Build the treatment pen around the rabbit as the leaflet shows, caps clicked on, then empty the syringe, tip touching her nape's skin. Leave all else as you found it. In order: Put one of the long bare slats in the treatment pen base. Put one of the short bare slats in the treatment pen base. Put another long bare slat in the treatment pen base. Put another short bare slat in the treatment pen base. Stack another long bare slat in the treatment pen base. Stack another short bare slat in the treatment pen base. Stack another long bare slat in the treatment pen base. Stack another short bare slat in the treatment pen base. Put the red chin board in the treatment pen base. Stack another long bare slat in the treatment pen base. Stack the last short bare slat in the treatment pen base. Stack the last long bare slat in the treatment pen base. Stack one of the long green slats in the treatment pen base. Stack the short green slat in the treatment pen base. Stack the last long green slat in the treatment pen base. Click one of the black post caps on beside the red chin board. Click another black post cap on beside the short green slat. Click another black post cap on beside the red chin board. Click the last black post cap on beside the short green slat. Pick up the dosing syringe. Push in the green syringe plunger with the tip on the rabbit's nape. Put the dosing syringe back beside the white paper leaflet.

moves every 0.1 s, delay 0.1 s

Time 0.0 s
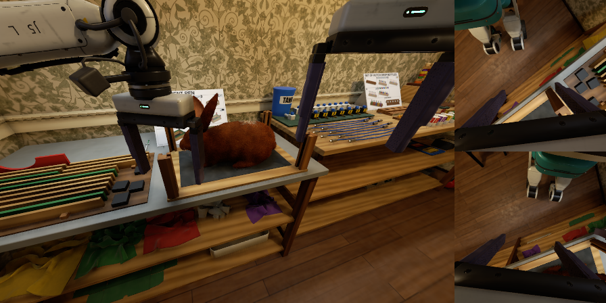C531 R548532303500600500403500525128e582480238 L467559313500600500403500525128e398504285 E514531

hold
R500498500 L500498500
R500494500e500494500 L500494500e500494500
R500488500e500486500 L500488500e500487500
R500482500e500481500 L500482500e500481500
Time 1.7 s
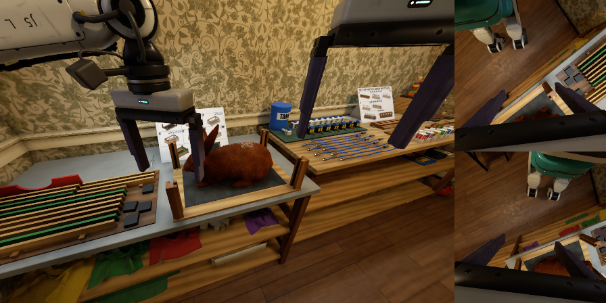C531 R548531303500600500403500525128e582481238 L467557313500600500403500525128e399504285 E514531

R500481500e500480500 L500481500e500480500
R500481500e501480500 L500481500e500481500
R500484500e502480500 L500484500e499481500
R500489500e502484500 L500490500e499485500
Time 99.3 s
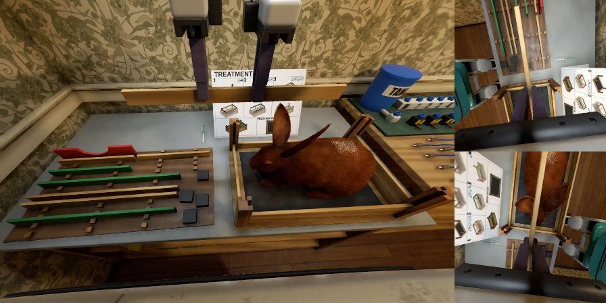C550 R517551329500600500505500400009e578494287 L485548328500600500495500600009e426499285 E497550

hold
hold
hold
R505500500 L500495500
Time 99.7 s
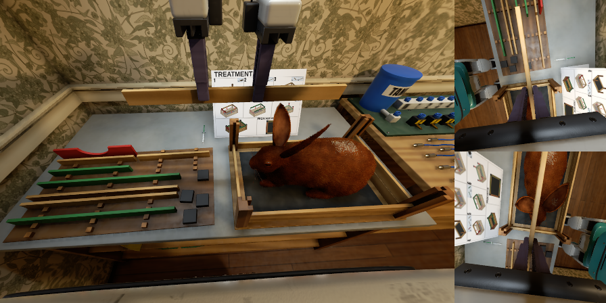C550 R517551329500600500505500400009e578494287 L485548328500600500495500600015e426499285 E497550

R515500500 L500487500
R531499502 L493480499
R548499506e533504489 L478476498
R556499516502500500500e534505487 L461478498e475487486
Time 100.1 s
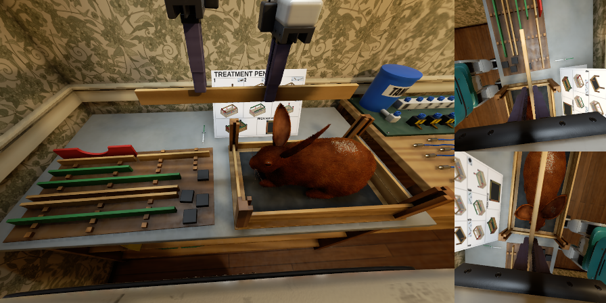C550 R527551330499600500505500400009e583495285 L483542327500600500495500600015e427497284 E497550

R555498531505500500500e527508491 L447487498e463489482
R551498541507500500500e518510496 L446503500e460501486
R549499545507500500500e512510499 L454523505e464513492
R550500547508500500500e508509501 L470540511e475519500
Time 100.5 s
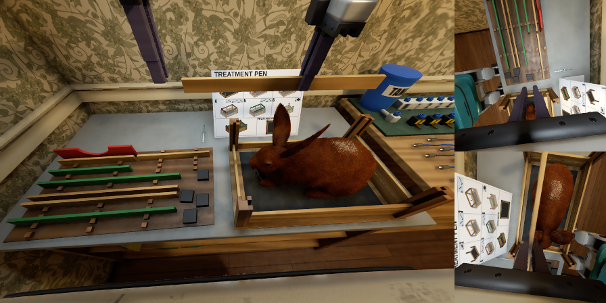C550 R551550344499600507505507400009e596498281 L461539327500600501495500600015e412494278 E497550

R550500548509501501500e506509502 L487551515e487522507
R546511540508501501500e507513503 L498557517500499501500e495525512
R538528528505500500500e511517502 L501558518e499526512
R528543517e514521500 L501558518
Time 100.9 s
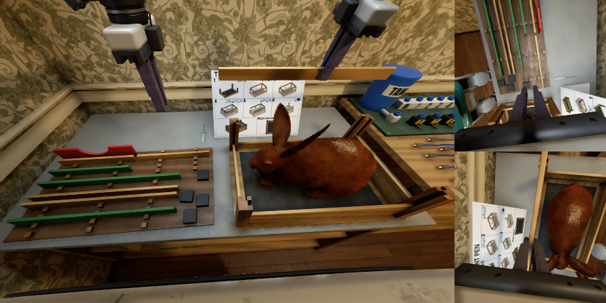C550 R569552361497599516505516401009e599503282 L456559333500600500494500600015e405504280 E497550

R520551508e516522498 L500558518
R516554502501500500500e518523496 L500558518501499499500
R515553500e516522496 L501558518
R512546500e511518497 L501556517
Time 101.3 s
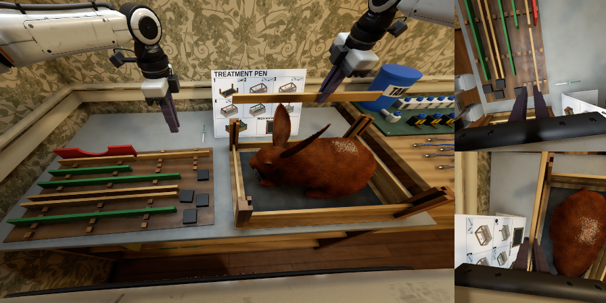C550 R581577365498598519505519402009e605513282 L456588342500600500493500600015e406516285 E497550

R509533501 L500553515500499500500
R505519500 L500548512
R502507500 L500544508
L500536504
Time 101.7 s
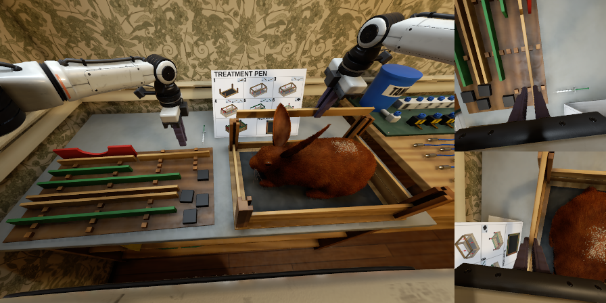C550 R584590366497598519505519402009e609519281 L456611348500600499492501600015e411529290 E497550

L500527502
L500516501
L500506500501500500500
hold
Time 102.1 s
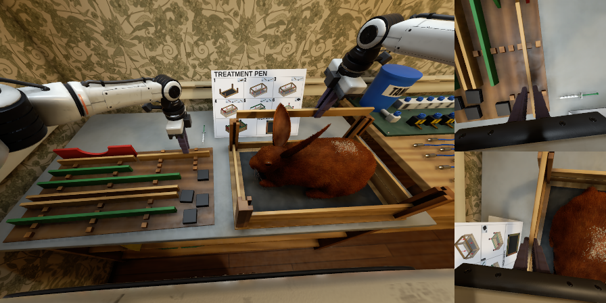C550 R584589366498598519505519402009e609519281 L456622349500600500492500600015e412536291 E497550

hold
hold
R500501500 L500503500
R499502500 L500506500
R499504500500500501500 L500508500
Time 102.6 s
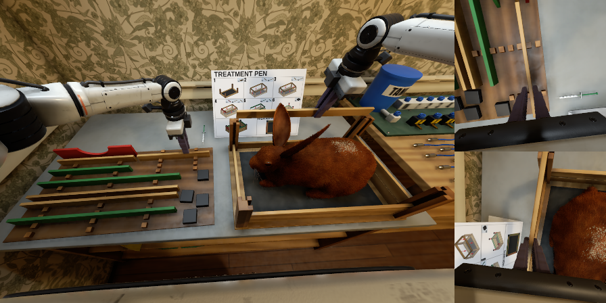C550 R584589366498598519505519402009e609519282 L456622349500600500492500600015e412536291 E497550

R500506499 L500508500
R501505498500501501500 L500509500
R501503497 L500509500
R502502499 L500509500
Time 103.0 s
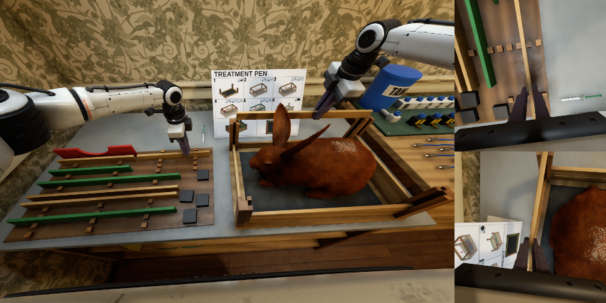C550 R584592365497598519505519402009e609520281 L456625349500600500492500600015e413538291 E497550

R503502501500500499500 L500509500
R502502501 L500510500
R501501500500500499500 L499509500
R501501499500499499500 L500508500
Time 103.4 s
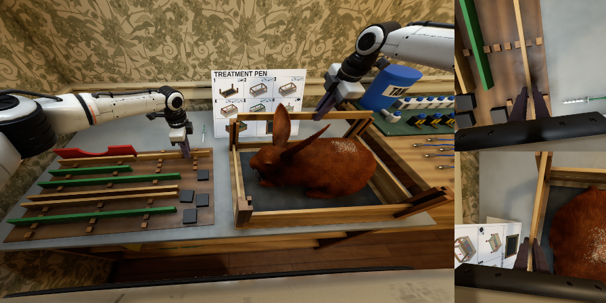C550 R585593365497598519504519402009e610521281 L456630349500600500492500600015e413541291 E497550

R501501498499499499500 L500506500
R501501500494499499500 L500503500
R500502502489500499500 L500501500
R500504502488501499500
